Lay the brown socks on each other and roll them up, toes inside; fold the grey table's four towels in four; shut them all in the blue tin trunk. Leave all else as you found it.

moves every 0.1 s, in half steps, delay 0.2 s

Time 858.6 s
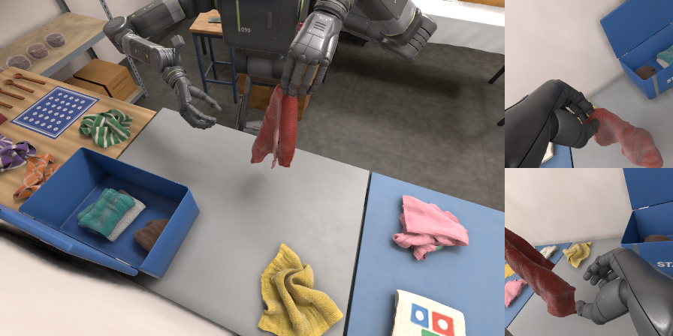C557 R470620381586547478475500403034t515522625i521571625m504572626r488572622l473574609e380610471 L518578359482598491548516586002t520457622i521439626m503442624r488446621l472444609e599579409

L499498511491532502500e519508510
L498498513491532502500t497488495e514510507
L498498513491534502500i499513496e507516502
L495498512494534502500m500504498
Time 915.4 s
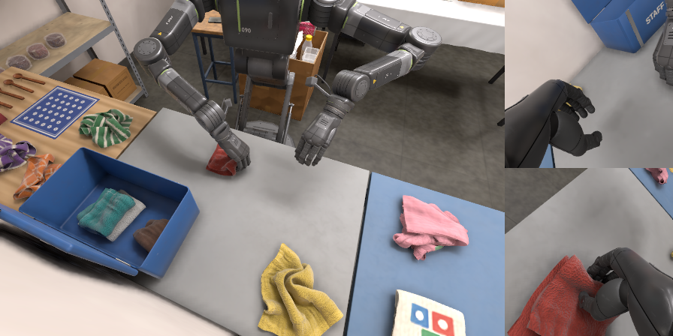C557 R481675379479598507592522468018t516535622i521567624m504569624r487568622l472570610e415610436 L537640359487598484562521576030t515476624i521431625m504430625r488430622l472429610e623598429

R494500502504500507500t499493502i500500501m500499501r500500499l501500500
R495498504502500509500t500499501i500499500r500496500l500496500
R497498503503500510500t500508498i500496499m500498499r500495500l500495500
R498498504505500512500t501515496i500492498m500496498l500496500
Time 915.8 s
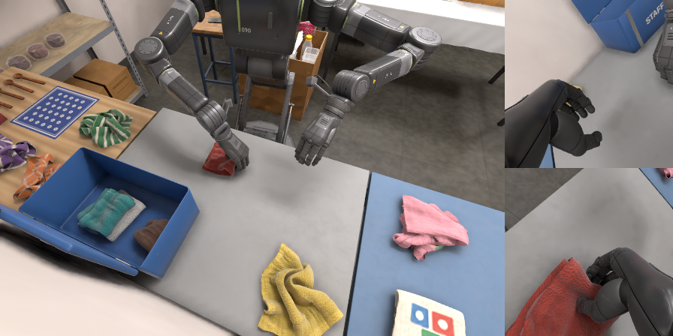C557 R480675379475596509591526468026t515528624i521568625m504569625r487568621l473571610e416609435 L537640359487598484562521576030t515476624i521431625m504430625r488430622l472429610e623598429

R498498504505500515500t502519494i500490497m500494498e524482485
R498498504506500516500t502519493i500490497
R498496501507500518500t502518493i500491497m501495499r500498500l500499500
R498498501507500520500i500490497l500498500
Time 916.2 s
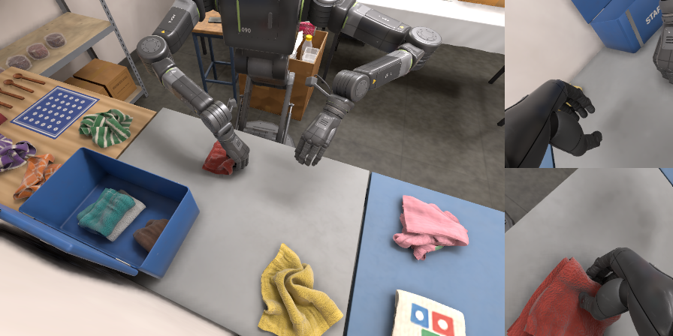C557 R480675380465593513587537469012t516537622i521563624m504565624r487564622l472566610e421606432 L537640359487598484562521576030t515476624i521431625m504430625r488430622l472429610e623598429

R497498503507500523500m500496499r500498500
R498500504507500520500t501517493m500496499r500498500l500498500
R498498501507500520500t501518493r500498500
R498498501507500520500i499490498
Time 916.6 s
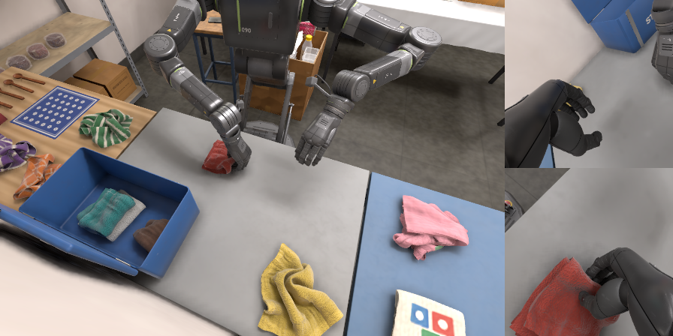C557 R479675380453587517582550471011t516537622i521563624m504563623r487563622l472564610e427604430 L537640359487598484562521576030t515476624i521431625m504430625r488430622l472429610e623598429

R501498502507500520500m500496500r500498500l500499500
R500498503505500515500t501519492i499489497
Rm500495499r500498500l500498500
Rt502520492i500489497r500498499
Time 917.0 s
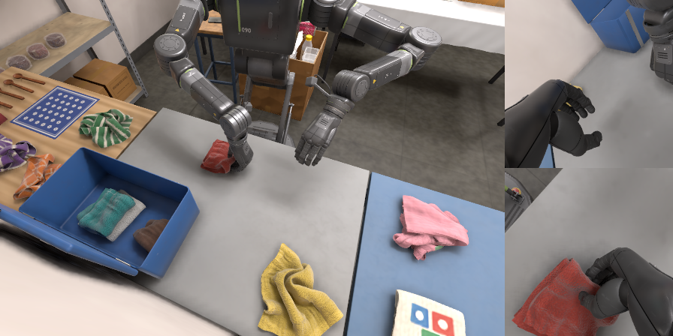C557 R479674380442579521574562474010t516537623i521562624m504562624r487561622l472562609e435603428 L537640359487598484562521576030t515476624i521431625m504430625r488430622l472429610e623598429

hold
Rt502521492i500488497r500498500
Rm500495499l500499500
Ri499488496
Rt502522491r500498499l500498500
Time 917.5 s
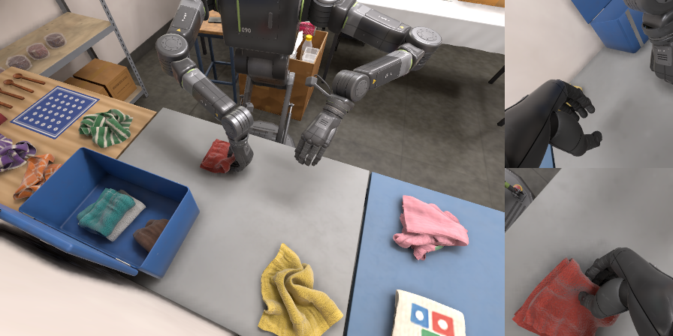C557 R479674380441578521573563474009t516537623i521561625m504561624r487559622l472560609e436603427 L537640359487598484562521576030t515476624i521431625m504430625r488430622l472429610e623598429

Rt502523491i499487496m500494499
Rm500494498
R498496501t502523490r500498500
R498490501t502524490i499486495m501494498l500499500
R497486503r500498500
R495480504499500498500
R495476504
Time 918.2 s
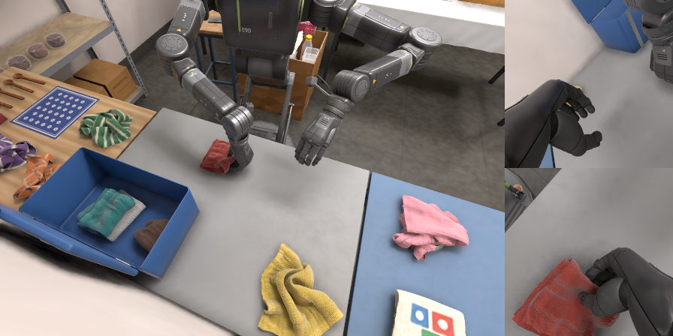C557 R479674380441578521573563474009t516537624i521561625m504560625r487557622l472558609e436603427 L537640359487598484562521576030t515476624i521431625m504430625r488430622l472429610e623598429

R494472502500500497500
R493472504
R489468502
R487464503499500498500e483474502
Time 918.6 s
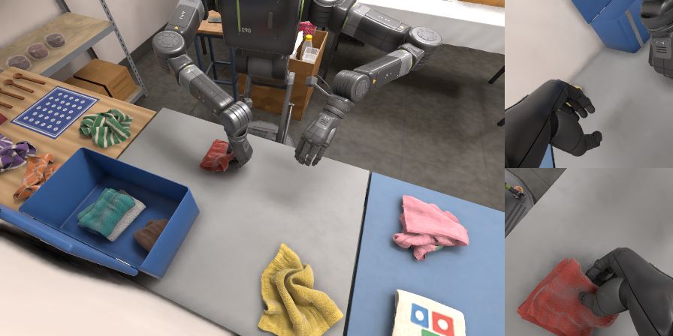C557 R478670380442579521574562474009t516537624i520561625m504560625r487557622l472558609e434601428 L537640359487598484562521576030t515476624i521431625m504430625r488430622l472429610e623598429

R485460505
R483460504499502498500r501498500
R483458504500502497500
R481458503
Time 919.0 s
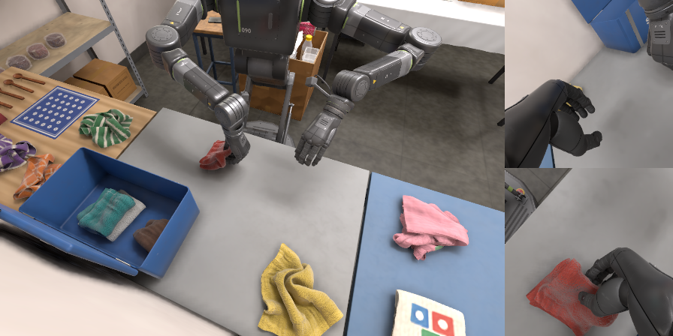C557 R476663380442579520575561474009t516537624i520561625m504560625r487557622l472558609e430596428 L537640359487598484562521576030t515476624i521431625m504430625r488430622l472429610e623598429

R481458503499500498500
R483456502497502497500r500499499
R481452503
R480450501500500497500
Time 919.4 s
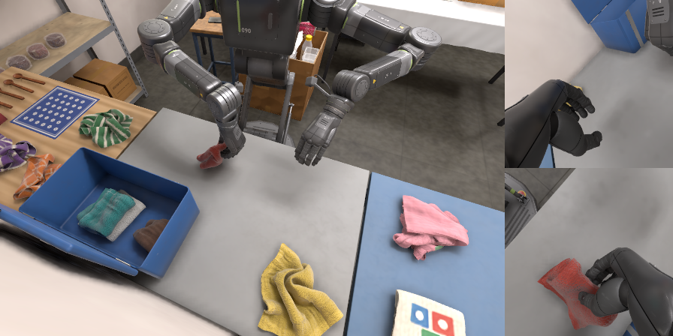C557 R472655381444580520576560473009t516537624i520561625m504560625r488556622l472558609e426592429 L537640359487598484562521576030t515476624i521431625m504430625r488430622l472429610e623598429

R479448500499500496500
R479446497e485472507
R479444497499502496500e487468509
R479444497499502496500
